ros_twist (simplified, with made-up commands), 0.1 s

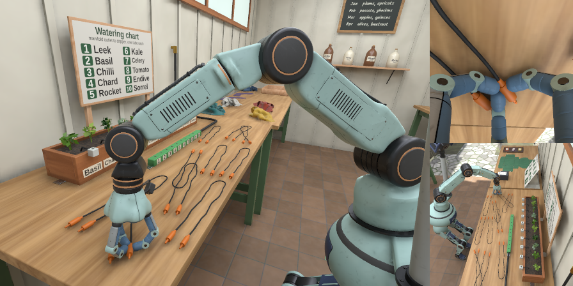R 421 424 0, -6 13 -99, -97 23 9, 8, tips 0 -11 130, 13 7 132, -10 1 131. Base. Camera 63 679 418, 47 -81 -35, -85 -52 6

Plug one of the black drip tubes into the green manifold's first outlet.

twist: {linear: {x: 0.007, y: -0.006, z: 0.051}, angular: {x: 0.06, y: 0.06, z: -0.26}}
gripper: {position: 0.000}
thumb: {thumb_x: 0.000, thumb_y: 0.000, thumb_z: 0.000}
index: {index_x: 0.000, index_y: 0.000, index_z: 0.000}
middle: {middle_x: 0.000, middle_y: 0.000, middle_z: 0.000}
cmd_vel: {linear: {x: 0.000, y: 0.000}, angular: {z: 0.00}}
